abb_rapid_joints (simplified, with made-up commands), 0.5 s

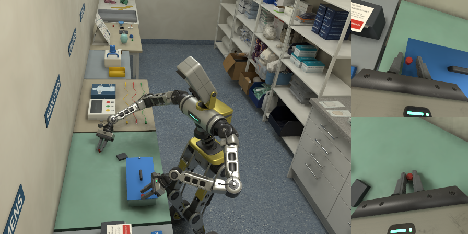R joints 20 62 -31 78 -76 38 -53, 531 -394 19, 64 42 -64, 55 -83 0, 17. L joints 47 52 -61 112 -142 49 35, 533 156 105, 69 -35 -64, -45 -89 0, 36. Torso joints 408. Base. Camera 1154 1161 1348, -52 -66 -54, -81 57 8
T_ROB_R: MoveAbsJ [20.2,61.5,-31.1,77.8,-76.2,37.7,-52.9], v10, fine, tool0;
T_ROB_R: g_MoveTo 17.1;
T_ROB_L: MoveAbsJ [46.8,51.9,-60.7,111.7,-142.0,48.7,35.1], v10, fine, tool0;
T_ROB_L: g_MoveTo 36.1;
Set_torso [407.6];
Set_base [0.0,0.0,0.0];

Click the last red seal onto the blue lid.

T_ROB_R: MoveAbsJ [18.7,67.5,-30.6,88.9,-75.4,39.4,-49.2], v150, fine, tool0;
T_ROB_R: g_MoveTo 0.4;
T_ROB_L: MoveAbsJ [49.5,55.5,-60.2,117.5,-139.8,52.6,37.9], v80, fine, tool0;
Set_torso [405.5];
Set_base [0.1,0.0,0.0];
